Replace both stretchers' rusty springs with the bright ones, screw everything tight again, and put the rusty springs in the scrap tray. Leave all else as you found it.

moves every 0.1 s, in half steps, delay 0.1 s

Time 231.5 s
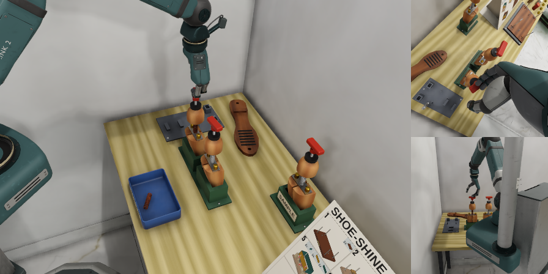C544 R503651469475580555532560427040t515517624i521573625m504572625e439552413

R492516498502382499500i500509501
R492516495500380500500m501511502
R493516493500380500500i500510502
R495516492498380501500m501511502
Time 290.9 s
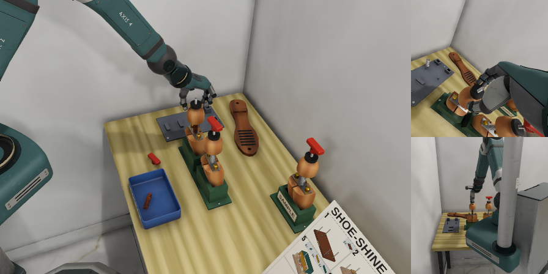C544 R504668464495599509589500546048t515515624i521578625m504578625e436549410

hold
Rt500512500i500489500m500489500
Rt500501500i500499500m500500499
Rt501505499i500498499m500501499
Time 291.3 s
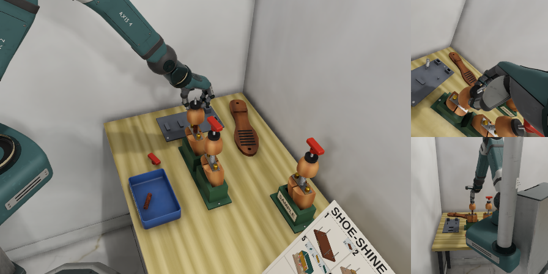C544 R504668464495599509589500546030t515524625i521569626m504568626e436549410

Rt501508498i500496499m500500499
R500500500498496497500
R501500502492486495500t501508498i499493498m501496499
R499500503486478492500m501495499
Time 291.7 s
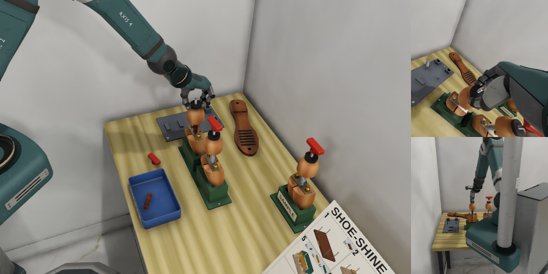C544 R504669464496600508588500547029t515525624i521569626m504570625e436549410

R498500504484472489500
R497500502485472488500i500494499
R498500501486476490500
R498498501
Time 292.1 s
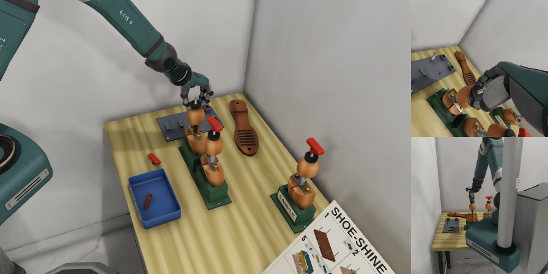C544 R504668464503600497578500563029t515524624i521568625m504568625e436549411

R500496500504506502500
R502492499513522509500
R503490498516528511500
R502488496514526510500
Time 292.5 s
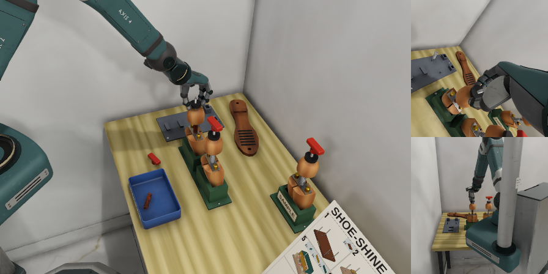C544 R504668464502600498579500561029t515524624i521568625m504568625e435548411

R501486497509516506500
R502488499505508504500
hold
R500498500
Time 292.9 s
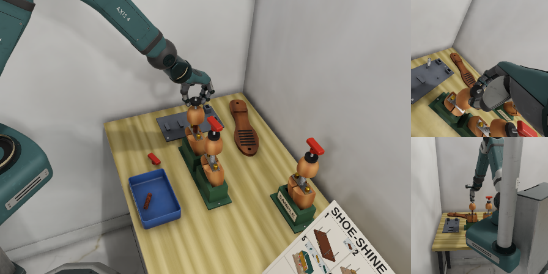C544 R504665464497600506586500550029t515524624i521568625m504568625e435547409

hold
hold
R500478500t500512497i499492498
R502456499t500513497m500496499
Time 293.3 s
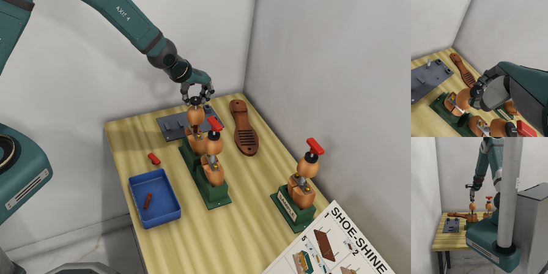C544 R504665464496600506587500550029t515524624i521568625m504568625e434547409

R500444500
R495446503500498500500
R482470513500494500500
R469502522499490498500
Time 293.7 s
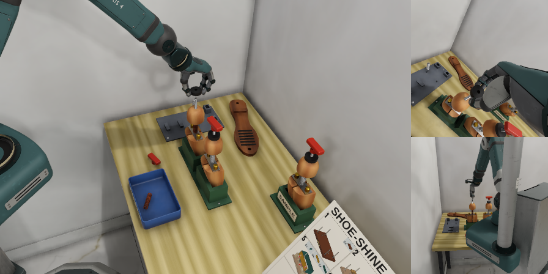C544 R503654464496600506586500550028t515525624i521568625m504568625e429543406

R452538530499488498500
R442564532500486500500
R436588526500486500500
R434602520500488500500
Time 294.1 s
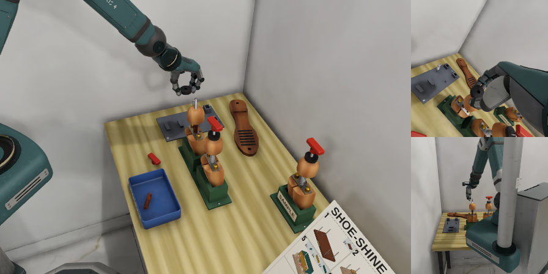C544 R494661470497600505582500558028t515525624i521568625m504568625e428544409

R433608514500488500500
R434610511500490500500
R435610510501490502500
R434610508501490502500
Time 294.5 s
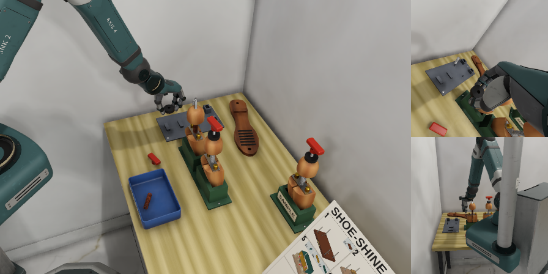C544 R481683473497600505576500565028t515525624i521568625m504568625e434553420

R434610508501490502500
R437610509500488500500
R441606508500488500500
R448598507501490502500
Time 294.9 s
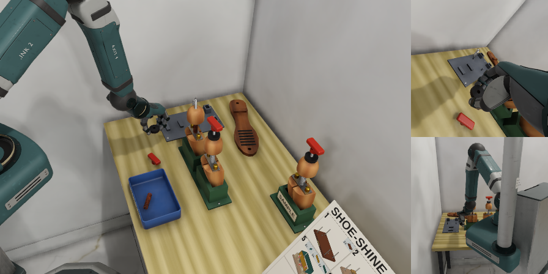C544 R467707474495600504571500571028t514525624i521568625m504568625e440569434

R463580504
R479562501502496499500
R491544501502498499500
R498530501t502512498
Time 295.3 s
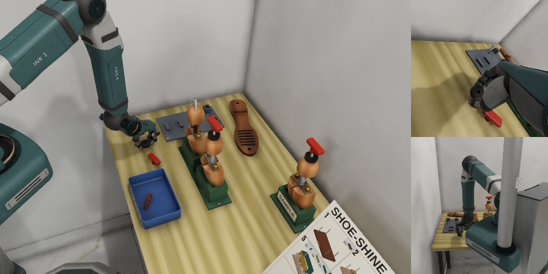C544 R459725475495600504567500574028t514525624i521568625m504568625e441585444

R500516500
R500504500
hold
hold
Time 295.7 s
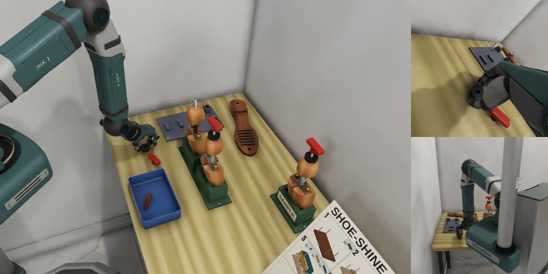C544 R459729475495600505567499574028t515525624i521568625m504568625e442589445

Rt501507499i500496499m500498500
Rt500501500i500500501m500500501
Rt500498500i500502500m500502500
Rt500496500i500504500m500505500
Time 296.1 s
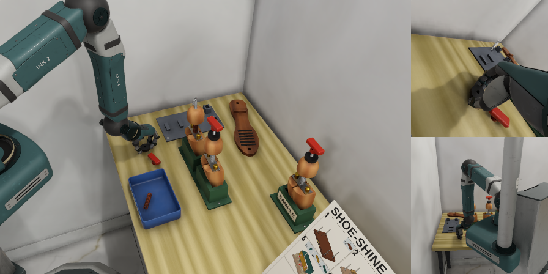C544 R459729475495600505567499574030t515524625i521569626m504568625e442589445

Rt500490500i500511499m500512500
Rt500477499i500522499m500519500
Rt500474499i500517500m500523500
Rt500477498m500523499
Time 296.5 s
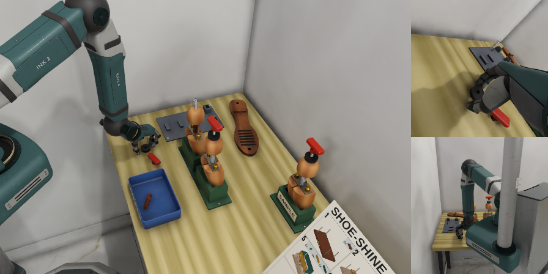C544 R459729475495600505567500574057t515511624i521585625m504581624e442589445

Rt500490499m500518499
Rt500503501m500512500
Rt500508501m500505500
Rm500501501
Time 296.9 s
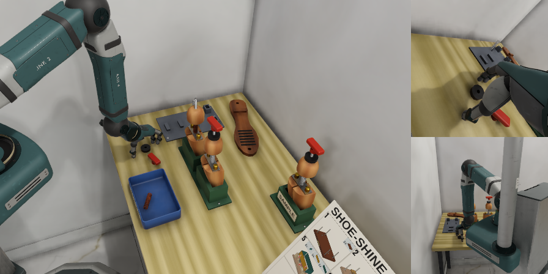C544 R459729475495600505567499574082t515498624i521590625m504600623e442589445

R501490502t500503500i500499500m500501501
R501470502t500507501i500495500m500495502
R507448500t501512501i500492500m500491501
R521432499497500499500t501514500i500492500m500490500
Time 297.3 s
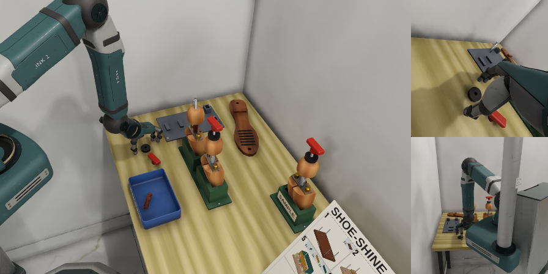C544 R459725475495600505567500574073t515505624i521587625m504598625e442586444

R540420501498500497500t500497500i500504500m500495500
R558410499496502493500m500497500
R569406497496502493500
R573406497493500493500
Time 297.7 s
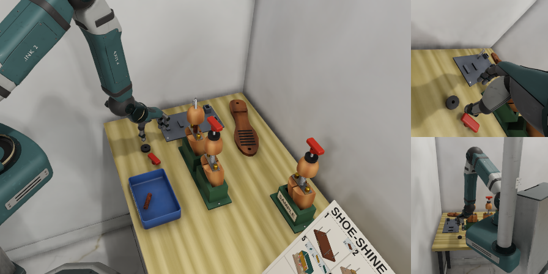C544 R469707475499600503568499574068t515507625i521588626m504591625e440571436

R574406498493500493500
R574406498495500492500
R575408496496500493500
R576410490494502494500
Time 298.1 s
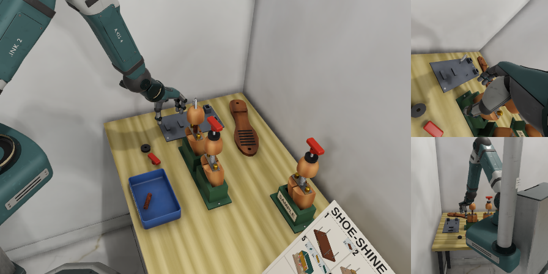C544 R484687474504600499568498574070t515505625i521589625m504590625e437558424

R571420482496508498500
R563434472501516502500
R553452464503520505500
R541472460504522507500
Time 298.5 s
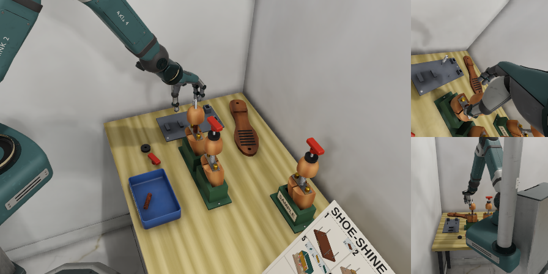C544 R499671470504600497573499568070t515505625i521589625m504590625e435551415

R531496467504520507500
R518524477502512503500
R509540487501506502500
R504542495
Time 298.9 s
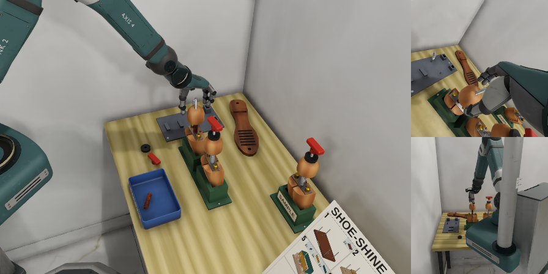C544 R504672465500600499581500559070t515505625i521589625m504590625e437550412

R501530497
R499514498
hold
R500500500
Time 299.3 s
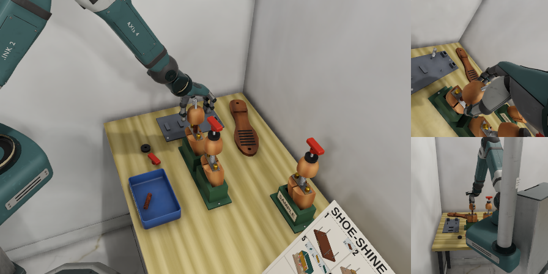C544 R504677464500600500581501559070t515505625i521589625m504590625e441554414

hold
Rt500510500i500488500m500488500
hold
Rt500510500i500489500m500488500
Rt500509500m500495500
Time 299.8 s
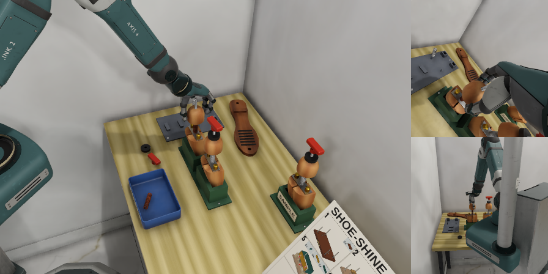C544 R504677464500600500581500559055t515511625i521581626m504581625e441554414

Rt500498500i500499500m499500500
Rt500503499i500497499m500499499
Rt500508499i500493499m500497499
Rt501513498i500492499m500496499
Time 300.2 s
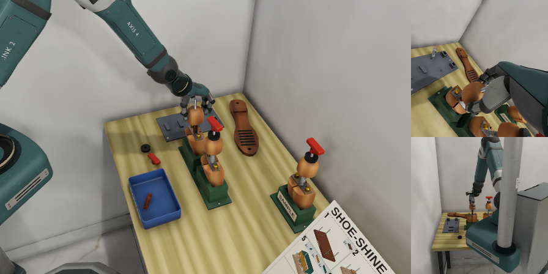C544 R504677464500600500581500559051t515512625i521578625m504578625e441554414

R500488500
R500466500t501514498i499490499m500494499
R500436500
R499408498
